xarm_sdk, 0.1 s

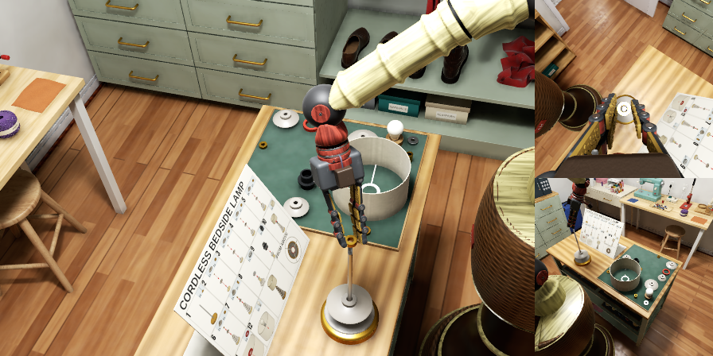R 477 242 345, -23 36 -90, 85 53 0, 25. Base. Camera 385 994 1383, 21 -63 -75, -97 -21 -9
arm.set_servo_cartesian([477.1, 241.8, 345.2, 179.9, -25.4, 122.2])
arm.set_gripper_position(159)
base.move(0.0, 0.0, 0.0)

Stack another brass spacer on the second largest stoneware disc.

arm.set_servo_cartesian([477.7, 241.2, 324.3, 179.8, -25.3, 122.1])
arm.set_gripper_position(122)
